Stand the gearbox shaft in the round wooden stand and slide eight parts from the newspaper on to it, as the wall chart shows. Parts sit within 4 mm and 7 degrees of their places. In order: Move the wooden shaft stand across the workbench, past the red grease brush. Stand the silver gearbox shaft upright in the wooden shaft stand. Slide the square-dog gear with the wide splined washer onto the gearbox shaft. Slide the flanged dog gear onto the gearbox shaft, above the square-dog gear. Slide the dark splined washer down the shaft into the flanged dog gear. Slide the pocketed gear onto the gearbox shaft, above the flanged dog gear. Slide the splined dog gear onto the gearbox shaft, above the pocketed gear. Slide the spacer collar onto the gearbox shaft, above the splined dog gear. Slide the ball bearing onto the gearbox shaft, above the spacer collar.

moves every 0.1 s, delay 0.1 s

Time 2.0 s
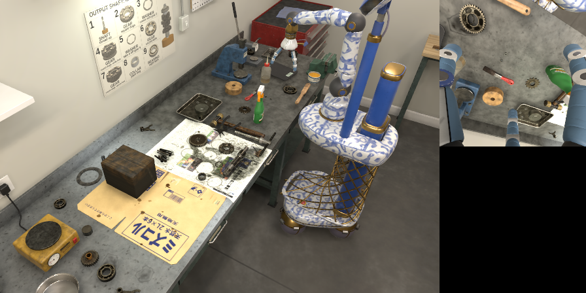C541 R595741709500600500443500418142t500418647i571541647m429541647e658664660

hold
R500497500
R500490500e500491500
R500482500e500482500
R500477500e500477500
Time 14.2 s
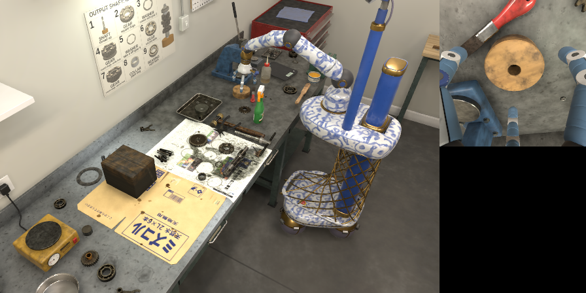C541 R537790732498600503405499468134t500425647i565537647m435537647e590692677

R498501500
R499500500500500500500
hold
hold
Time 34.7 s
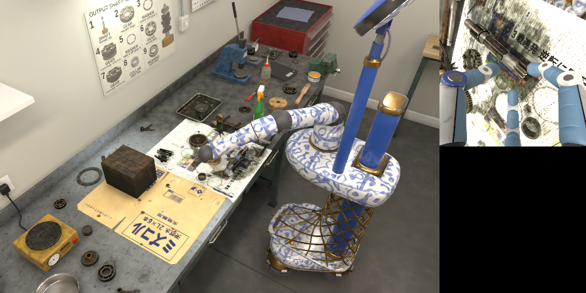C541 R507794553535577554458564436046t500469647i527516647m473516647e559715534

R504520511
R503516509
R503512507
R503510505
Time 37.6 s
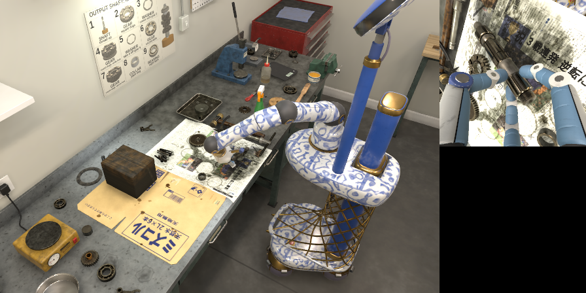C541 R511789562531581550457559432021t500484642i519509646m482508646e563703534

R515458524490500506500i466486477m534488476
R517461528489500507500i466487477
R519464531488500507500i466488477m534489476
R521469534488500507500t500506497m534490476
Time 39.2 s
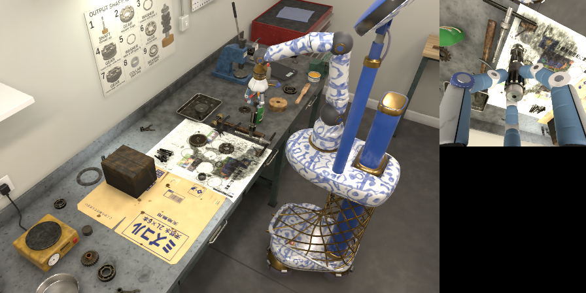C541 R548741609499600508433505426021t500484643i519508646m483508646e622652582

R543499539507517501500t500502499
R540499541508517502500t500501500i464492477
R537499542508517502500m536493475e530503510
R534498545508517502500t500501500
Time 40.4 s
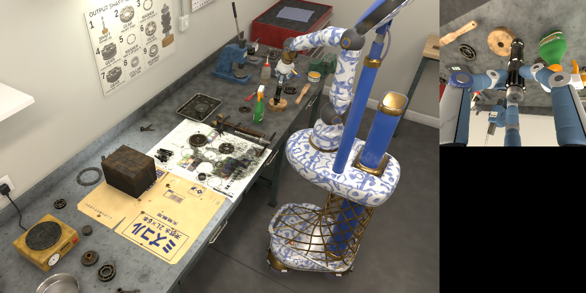C541 R584744667500594535401504489021t500484642i519508646m483509646e631652586

R509503539507511503500t500511494i470487480
R505508526505507502500i469489480m530487479
R502512514
R500508505
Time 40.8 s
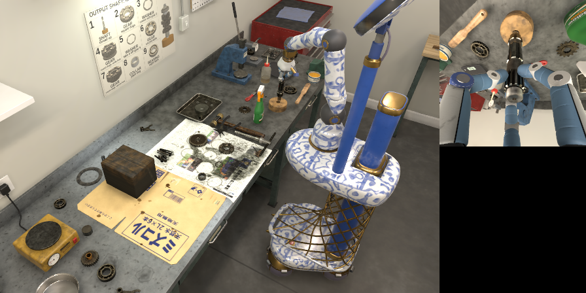C541 R588748681502591541400501503020t500484642i519506645m483507646e611653587

R500501501502500500500m530488479
hold
hold
hold
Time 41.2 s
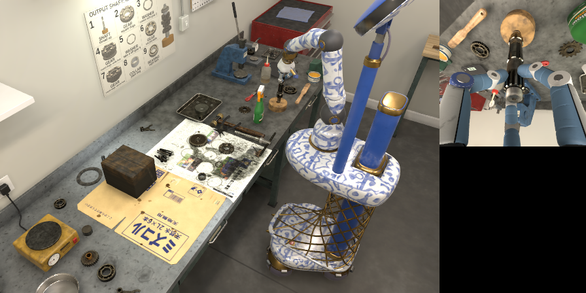C541 R588749682502591542400501503020t500484642i519506645m483507646e610654587

Ri468490480
R499497500501500501500
R499496500
hold
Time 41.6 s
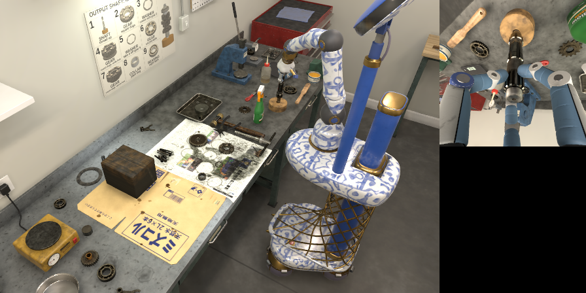C541 R588749682501591542400500503020t500484642i519506645m483507646e611654587

hold
R500497500i468491481m531489479
hold
R501498501
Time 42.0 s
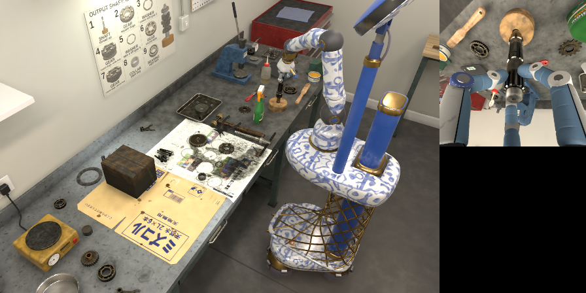C541 R587749682501591542400500503020t500484642i519506645m483507646e611654587

R502499503i468491480
R503500504
R504500504
R504500502i467491480m532489478
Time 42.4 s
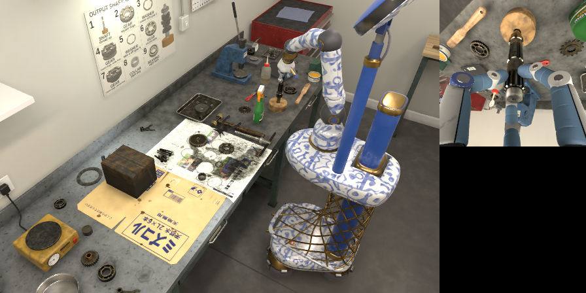C541 R588750683501591542400500503020t500484642i519506645m483507646e610654588

R502500500
R500500497e496501498
R500500496i468492480e497501497
R500501496e500500498
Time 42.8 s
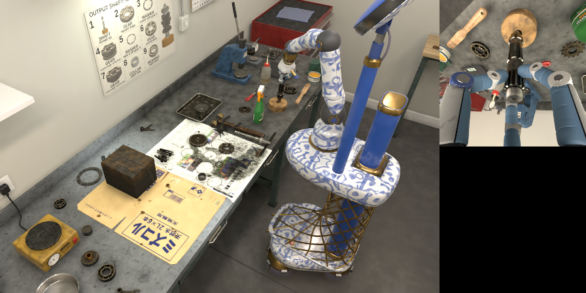C541 R589751683501591542400500503020t500484642i519506645m483507646e608654588

R501502496t500510494e502500500
R500502496e502500500
Rt500510495i468492481e501501500
hold
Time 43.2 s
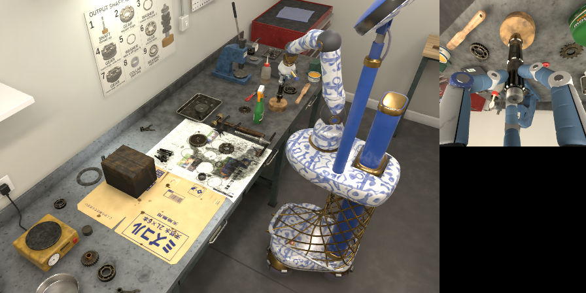C541 R589752681501591542400500503020t500485642i519506645m483507646e609654588

hold
Ri467491480m533489477
Rt500509495
hold
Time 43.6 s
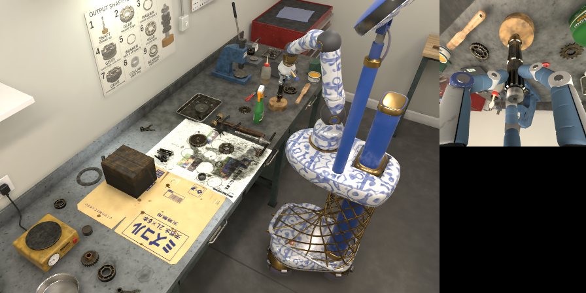C541 R589752681501591542400500503020t500485642i519507645m483507646e609654587

hold
hold
Ri466491478
R501495499
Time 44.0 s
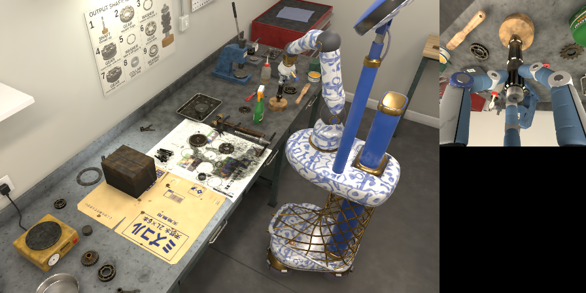C541 R589753682501591542400500503020t500485642i519507645m483507646e608654588

R501491499i466491479
R500490499t500509496i467492480
hold
hold
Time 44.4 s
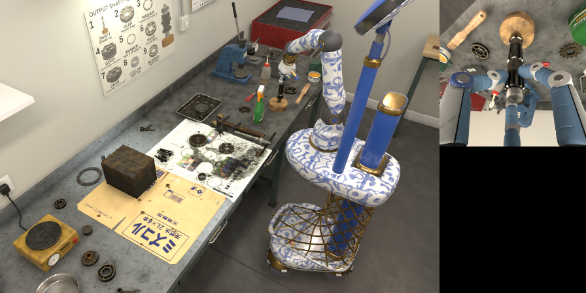C541 R589751681501591542400500503020t500485642i519507645m483507646e610654587

Rm534489476
R501497500
R501496501
R501495503t500508495
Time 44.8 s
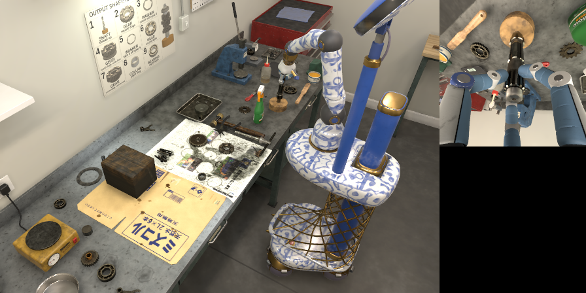C541 R589751681501591542400500503020t500484642i519507645m483507646e610654587

R501494505
R502494505
R502495504t500508496
R501498501m534490476
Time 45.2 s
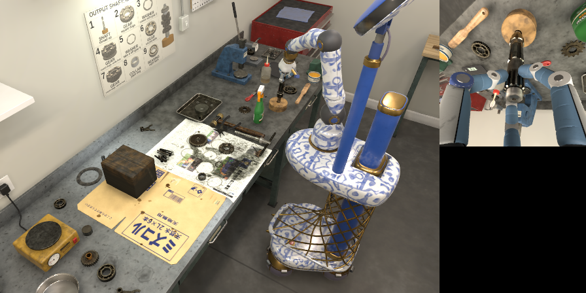C541 R590749683501591542400500503020t500484642i519507645m483507646e609654588

R500500498
R500501496
R500501495i466493480
R500501495
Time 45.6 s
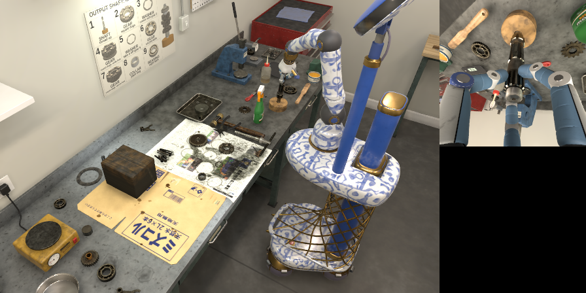C541 R590751683501591542400500503020t500484642i519507645m483507646e609654588

R500501496
hold
hold
Rt500507497
hold
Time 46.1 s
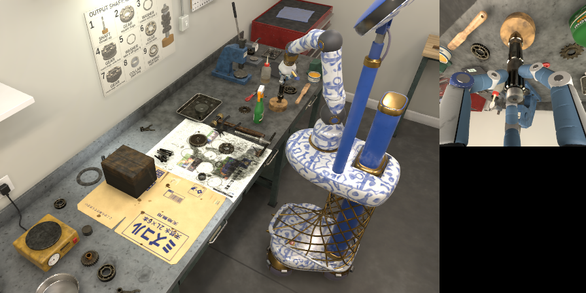C541 R590751681501591542400500503020t500484642i519507645m483507646e610654587

R500497500
R500495500
R500493500m535490475
hold
hold
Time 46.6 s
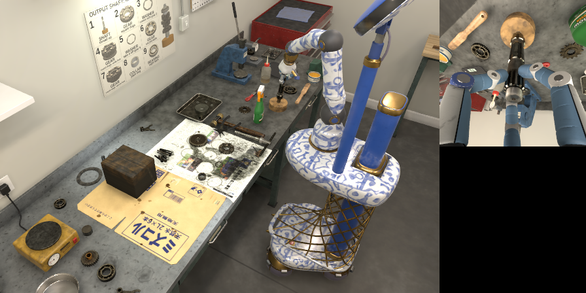C541 R590750681501591542400500503020t500484642i519507645m483507646e610654587

Rm534490476
hold
hold
Rm535490475
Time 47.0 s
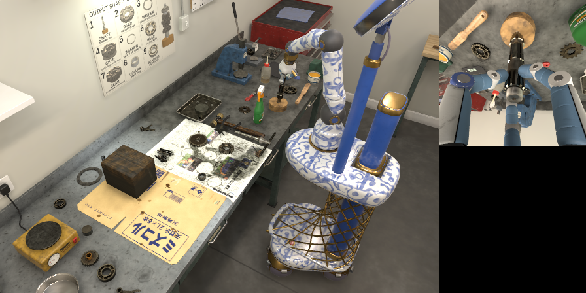C541 R590750681501591542400500503020t500484642i519507645m483507646e611654587

R501498500
Rt500506497
Ri466494480m535491476
hold
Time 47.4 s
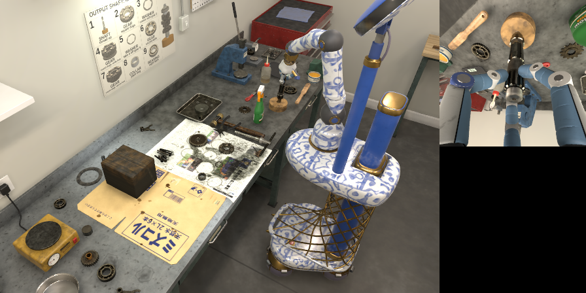C541 R590751681501591542400500503021t500484642i519507645m483508646e611654587

hold
R500497502
R500497504
R499497505
R499497506
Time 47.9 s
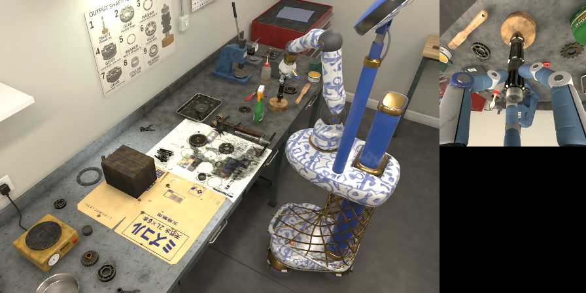C541 R590751682501591542400500503021t500484642i519507645m483508646e610654588

R499497505
R500497504
R500498501m535490475
R500499498
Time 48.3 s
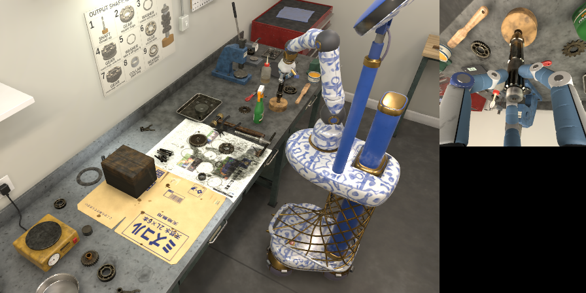C541 R589751684501591542400500503021t500484642i519507645m483508646e607655589

R500500497
R501501496
R500502496i465494480
R500501496t500505497
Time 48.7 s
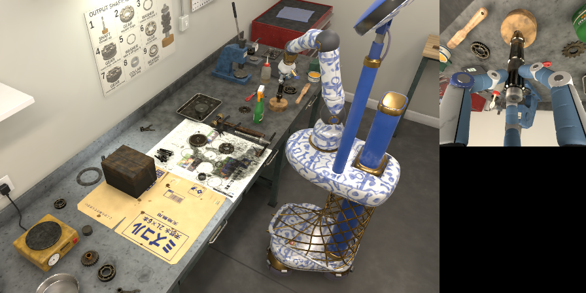C541 R589752684501591542400500503021t500484642i519507645m483508646e608655589

R500500497m535491476
hold
Rm535491475
R500497499
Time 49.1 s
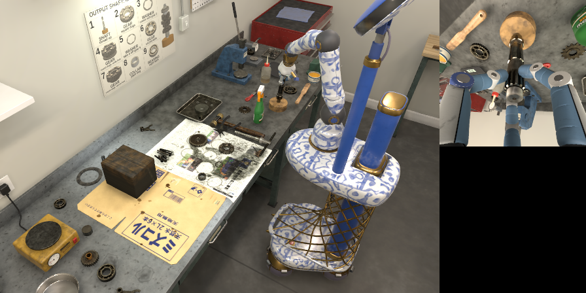C541 R589753683501591542400500503021t500484642i519507646m483508646e608654588

hold
R501497500499500500500i465495479
R502497503496500500500
R502496508493500500500
R502495512491500500500m535491476
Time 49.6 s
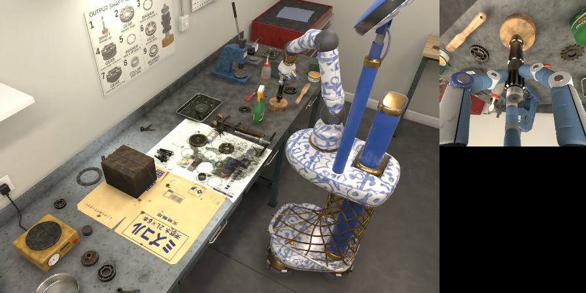C541 R590753683501592538400500503021t500484642i519507646m483508646e607655590

R501496516489500501500m534492477
R501497518488500501500
R502499519487500501500t500504498m535492476
R502500518487499501500
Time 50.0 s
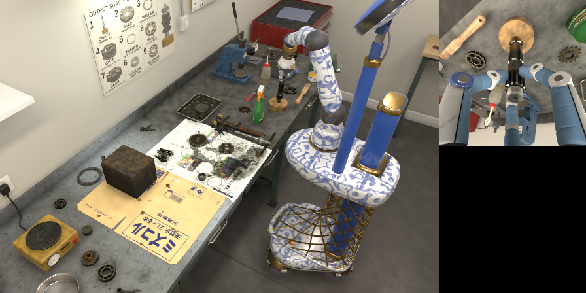C541 R590753690501597522400500504021t500484642i519508646m483508646e600659599

R502502515489499501500
R501504512492500500500i465494479m534493477
R501506507495500500500i465493478
R501506504497500500500i464493478
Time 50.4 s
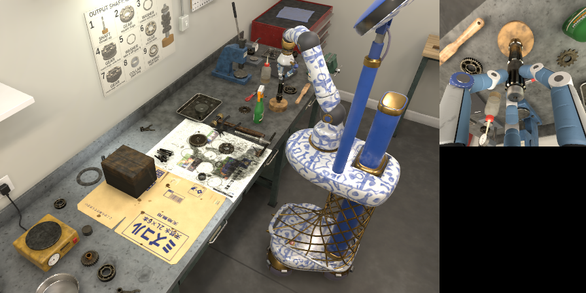C541 R591756696501600507400500503021t500484642i519508646m483508646e595666613

R501505502i464493477
R500503500
R500500499
Ri465493478
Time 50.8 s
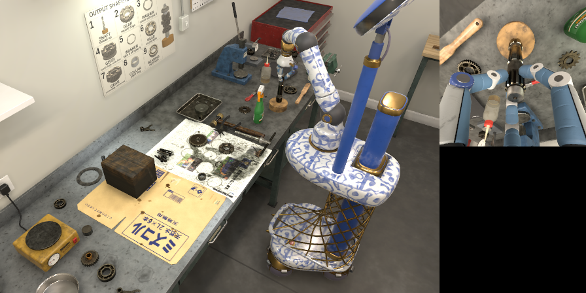C541 R591759697500600506400500503021t500484642i519508646m483508646e593669616

hold
hold
R501501499t500502499i481494491m518494491
Rt500499500i499500500m501500500
R500500500499500500500i501501500m500501500
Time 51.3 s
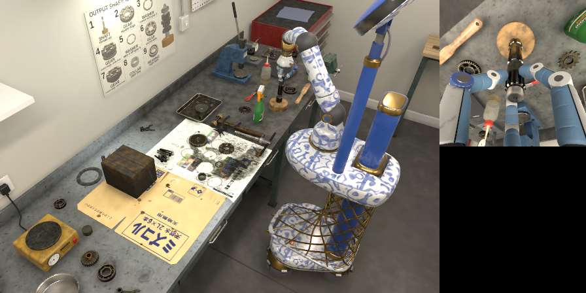C541 R591759696500600506400500503021t500484642i519507646m483507646e593669616

Rt500499500i501502500m499502500
R500501500
hold
hold
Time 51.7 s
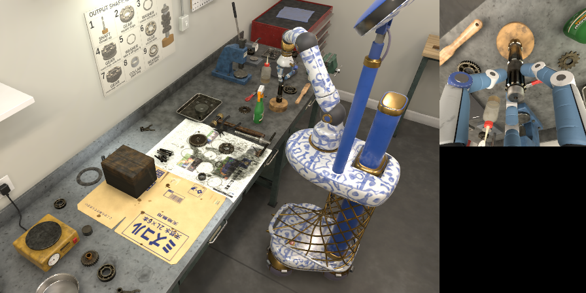C541 R591759696500600505400500503026t500482642i522509646m481509646e593669616

Ri498500500
Ri498500499
R500492500t500494501i504504499m494504500
R500478500t500485503i510509500m488508501
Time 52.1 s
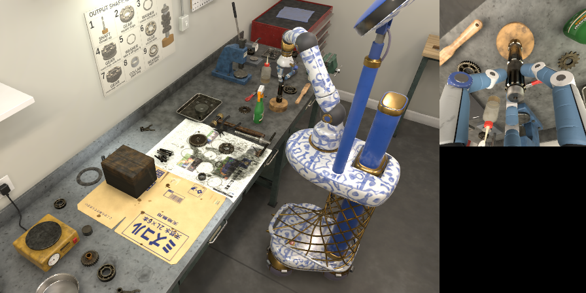C541 R591759696500600505400500503026t500482642i521509646m481509646e593669616

R496466495t500479504i517514500m484510501
R488462485500498500500t500477502i517512500m483511500
R479470474500496500500t500478501i515509500m484510500
R472484464499495500500t500480500i514508500m484510499
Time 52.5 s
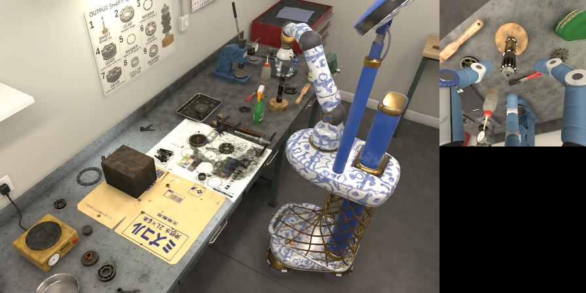C541 R586744691500600506400500500077t500453646i541524646m461522647e597663608

R468496459499495500500t500482501i514508501m485509500e502489471
R466500457499495500500t500490500i510506500
R466500457499495499500
R467501458498495499500
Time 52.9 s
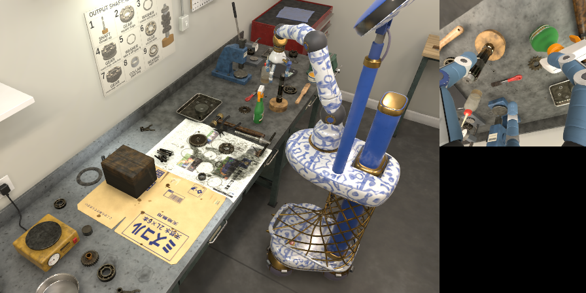C541 R572743673500600505400500493109t500437647i554531647m447531647e599659596

R467504458498495500500i501500500m499501500
R466507458499495500500
R467510458499494500500
R468514460499494500500
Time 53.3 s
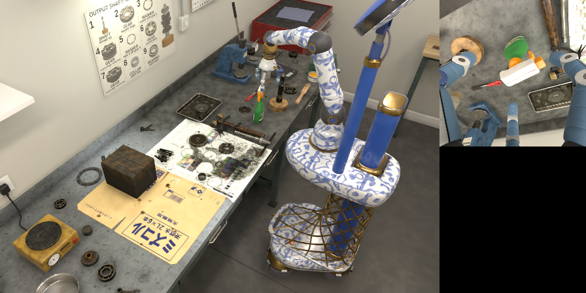C541 R560745658500600504401501487110t500437646i555531647m446531647e601657591

R469518461499495500500
R469522461499495500500e488503489
R470525462498494500500e484505490
R472528464498494501500e482506491
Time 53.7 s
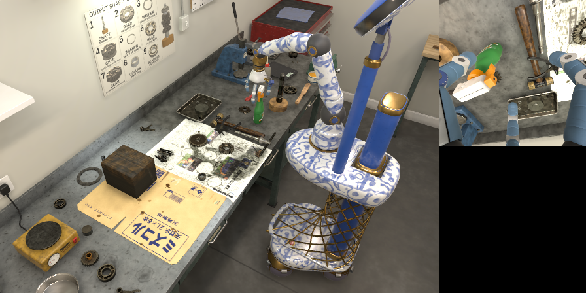C541 R546754641501600503402501479110t500437646i555531647m446531647e598657586

R473531467499495501500
R474533467499495501500
R474534467499495500500
R474534468499495500500
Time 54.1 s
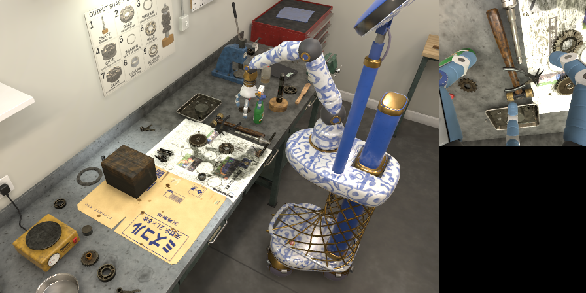C541 R533769626501600502405501470110t500437646i555531647m446531647e587662582

R474534468499495501500
R475534468499495501500
R475534468499495501500
R475534468499495501500
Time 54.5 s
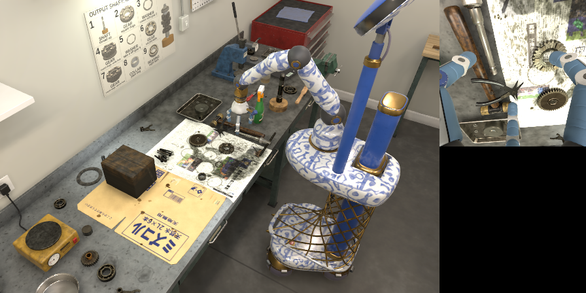C541 R522784612500600501407501463110t500437646i555531647m446531647e576669578

R477531471499495501500
R482525477500496500500
R488515485
R495506493500499501500
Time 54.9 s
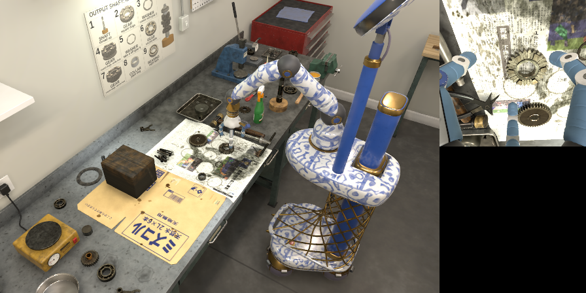C541 R515794603501600501409501458110t500437646i555531647m446531647e569675576

hold
hold
hold
R501511502e494506500
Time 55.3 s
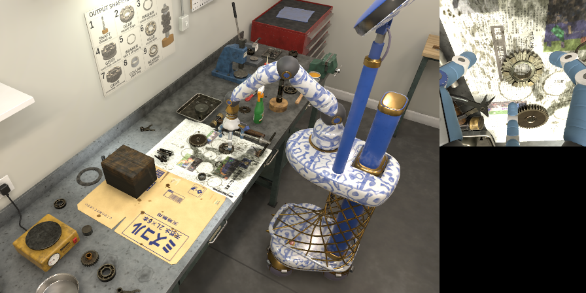C541 R514795602500600500409500458110t500437646i555531647m446531647e568676575

R503523503t500504500i498499500m502499500e489512502
R502527502t500506500i496498500m504498500e488514503
R501522501i496498500e490512504
R501512500t500498500i499500500m501500500e494507502
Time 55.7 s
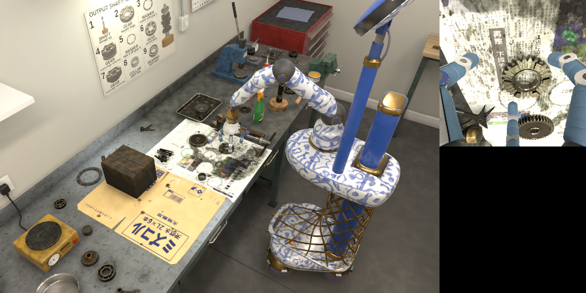C541 R515803603500600500409500458103t500442646i552530647m448530647e564680576

R500504500t500505500i491495500m509495500e498502501
Rt500499500i498499500m501499500e499500500
Rt500502500i496498500m503498500
Rt500511500i486492499m514492499
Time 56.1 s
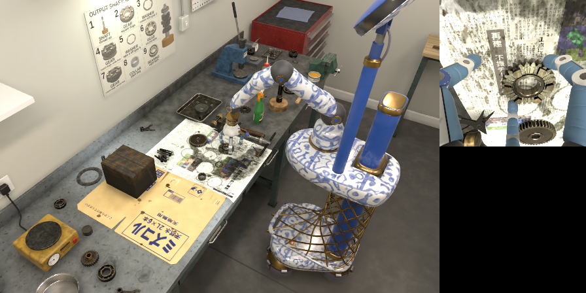C541 R515805603500600500409500458096t500443647i548528647m452528647e563682576

R501500500499500500500t500523498i473484495m527484495
Rt500527495i465480490m534481490
Rt500518496i466484491
Rt500507498m533489491
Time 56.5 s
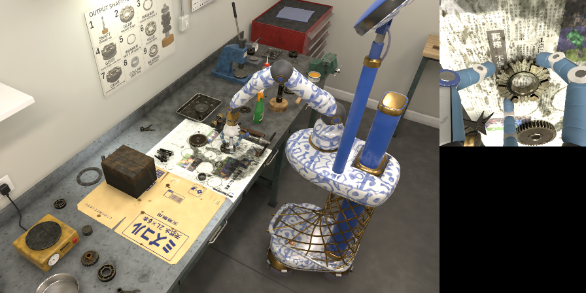C541 R515806603500600500409500458068t500469643i545515646m455515646e563682577

Rt500502500
Ri467493492
Rm533492492
hold
hold
Rm533493492
hold
R500498500
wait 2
R500484501
R501469502500501500500
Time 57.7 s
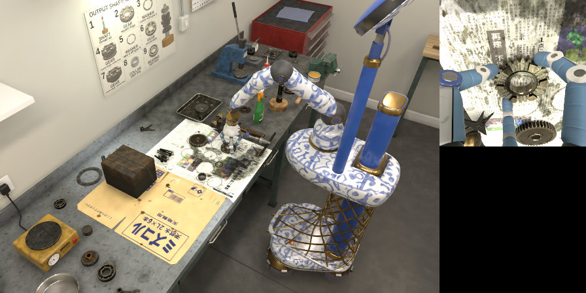C541 R515805603500600500409500458068t500469644i544514646m455515646e564681577

R505458505500503500500m533494492
R509454510500506500500i467494492
R514453517500511500500
R518454523500515500500e527479500
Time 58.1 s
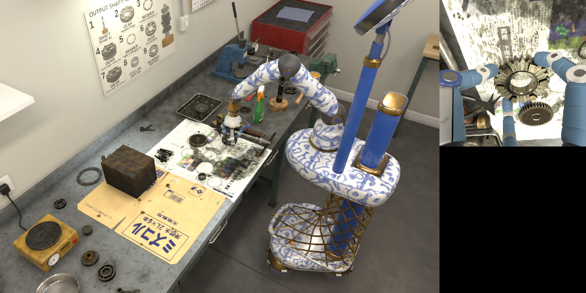C541 R517788606500600500407500464068t500469644i544515646m455515646e574671576

R521455526500517500500
R522456527500517499500
R523457529500518499500
R523458530500518500500
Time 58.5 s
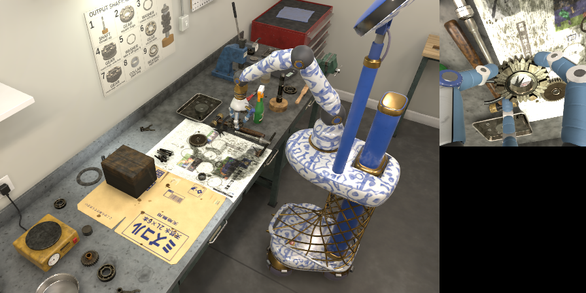C541 R526770616500600500401500487068t500469644i544515646m455515646e585663578

R524461531500518500500
R526464533500518499500
R527468536501519499500
R529472537501519499500
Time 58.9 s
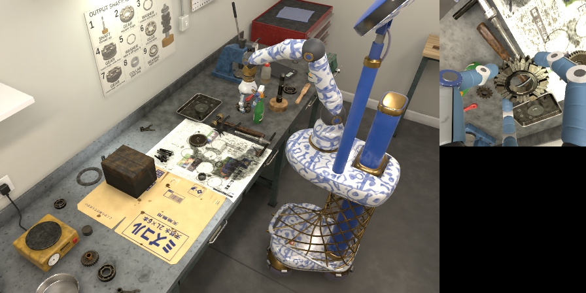C541 R537754629500600499401500514068t500469644i544515646m455515646e595658581

R530477538500519500500e509496507
R531482540500519500500m534495492
R532487541500518500500
R534491542500518499500
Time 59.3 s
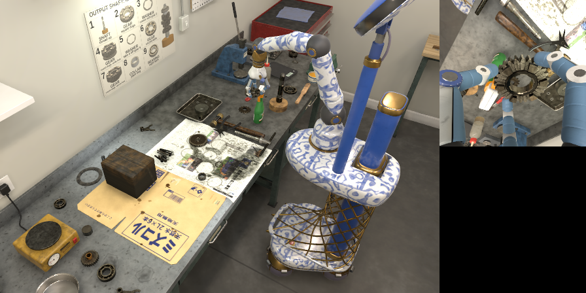C541 R550746645500600500409500541068t500469644i545515646m455515646e598657585

R534494543500518499500
R534497543501518500500i467495492
R534499543501517500500m533494492
R534499543501517500500t500501500e487510521
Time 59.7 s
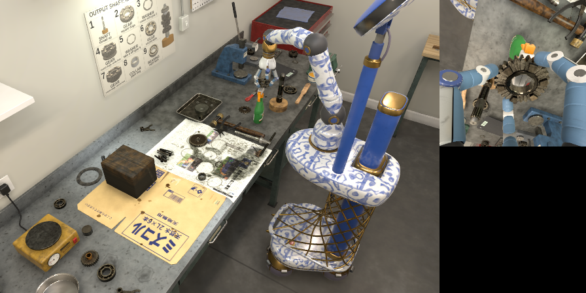C541 R563744661500600499421500561068t500469644i545515646m455516646e596659590

R534499543501518500500
R534499543501518500500
R535499543500517500500
R534499543500517500500t500502499
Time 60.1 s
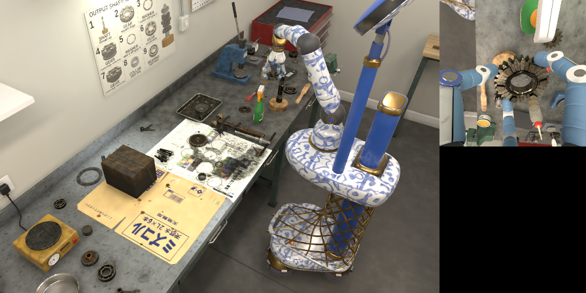C541 R579744681500600499441500581068t500469644i545515646m455515646e590665605

R533499543501517500500
R533499541501517500500
R528499534501514500500i466495492m534494492
R520499525501510500500
